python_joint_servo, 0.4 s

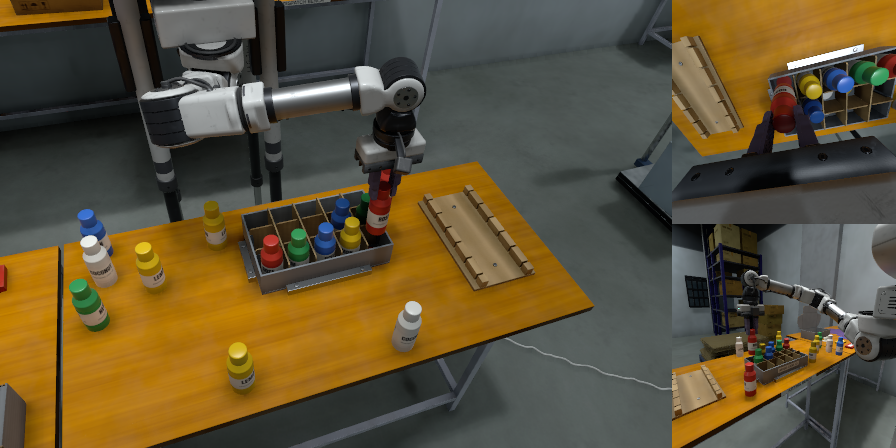R joints 25 113 -77 97 -66 99 77, 668 226 193, 0 0 -100, -1 -100 0, 27. Torso joints 595. Base. Camera 1255 -124 824, -62 28 -73, 34 94 6
arm.servo_j([0.439, 1.966, -1.338, 1.686, -1.145, 1.735, 1.342])
arm.gripper.move(0.027)
torso.move(0.595)
base.move(0.000, 0.000, 0.000)

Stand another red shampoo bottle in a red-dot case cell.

arm.servo_j([0.445, 1.935, -1.372, 1.722, -1.177, 1.696, 1.352])
arm.gripper.move(0.022)
